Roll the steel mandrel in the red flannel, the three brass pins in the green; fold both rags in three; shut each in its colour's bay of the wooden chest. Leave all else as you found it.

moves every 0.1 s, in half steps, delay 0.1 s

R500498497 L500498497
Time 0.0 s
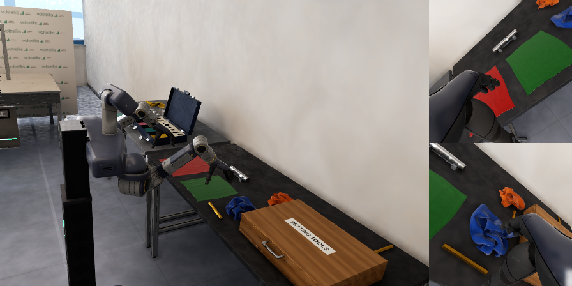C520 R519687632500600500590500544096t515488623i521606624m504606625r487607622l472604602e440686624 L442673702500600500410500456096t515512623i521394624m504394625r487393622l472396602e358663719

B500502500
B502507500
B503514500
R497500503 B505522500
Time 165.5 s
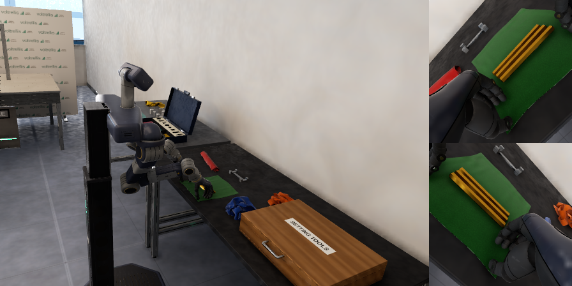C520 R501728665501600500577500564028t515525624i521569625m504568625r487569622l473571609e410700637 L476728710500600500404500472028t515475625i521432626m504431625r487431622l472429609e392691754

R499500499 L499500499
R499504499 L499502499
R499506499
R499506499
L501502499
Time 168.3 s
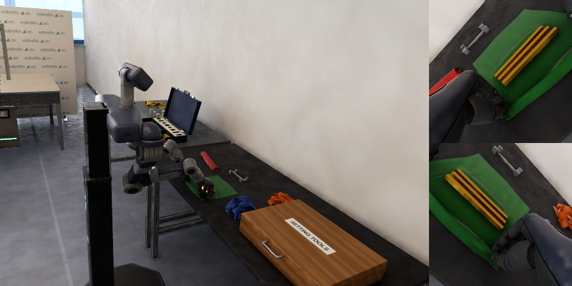C520 R503728666501600500577500564000t516538625i522550626m504548625r487547622l473549609e413701638 L479728711500600500404500472000t514456625i521451625m503451626r487453622l472451610e394691754

Rm501491495
hold
hold
Rt504534483i497479490m502491496
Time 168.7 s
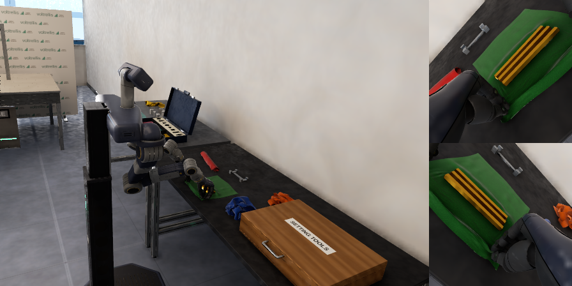C520 R503728666501600500577500564000t515540625i522551626m502547624r487547622l473549609e413701638 L479728711500600500404500472000t514455625i521450625m507451626r487453622l472451610e394691754

hold
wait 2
R503498500499498504500 L501498499499500504500
R507492504496498507500 L506492502496500507500
R515486508495500512500 L512488505496500510500
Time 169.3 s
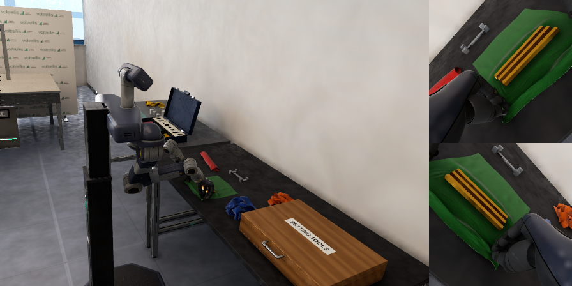C520 R504728666499600499576502565000t515540625i521551626m502546625r487547622l473549609e415701640 L480728711498600499404498472000t514455625i521450625m507451626r487453622l472451610e396691754

R518480510494500513500 L515482508494500513500
R519482509492500515500 L517482507492500515500
R519484509494498516500 L517484507492500515500
R523488510494498516500 L520486507491500516500
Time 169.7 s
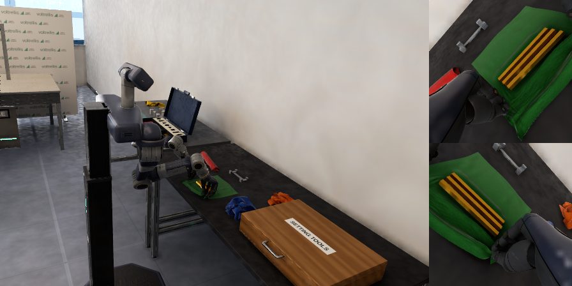C520 R507724669488599494575513564000t515540625i521551626m502546625r487547622l473549609e426697651 L483724713488599494405487472000t514455625i521450625m507451626r487453622l472451610e404688755

R525490511491500516500 L523488510490500518500
R525492511490500518500 L523490510490500518500t501502500i500499500m497499500r500497500l500496500
R525492511490500518500 L525492511491500519500
R523494510490500518500 L525496511491500519500
